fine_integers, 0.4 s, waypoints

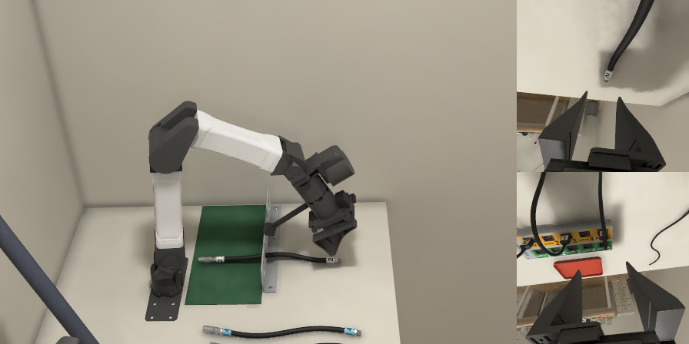R 334 -303 113, 38 7 -92, -12 99 2, 75. L 420 367 64, 47 5 -88, 2 100 6, 50. Camera 432 -1018 1266, -9 81 -58, 100 6 -7
33351,-30318,11347,-1645,27373,650,7500,41981,36680,6387,435,26506,776,5000

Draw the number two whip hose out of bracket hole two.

33350,-30317,11347,-1646,27373,650,7500,42268,37524,1370,-689,27119,282,3702
